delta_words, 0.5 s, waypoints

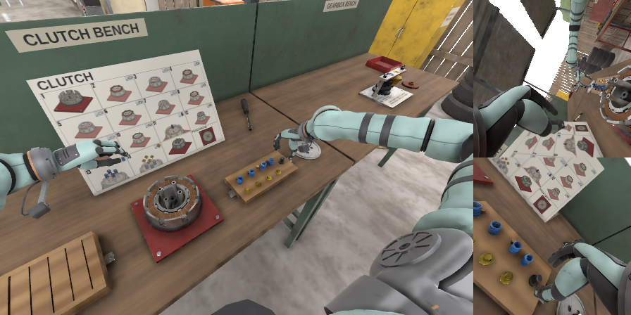R 187 480 506, 0 100 0, -59 0 80, 48, tips 13 11 105, 20 71 105, 5 72 105. L -260 355 338, 42 70 58, -71 65 -27, 5, tips 13 -27 105, 13 -52 106, 6 -37 62. Base. Head -29 41. Camera 550, 3 71 70, 100 -5 0

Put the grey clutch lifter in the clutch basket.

R down 9 tipaway 0 close 20t500508500i500488500m500488500 L right 0 open 1t500500500i500500500m500500500 B500500500
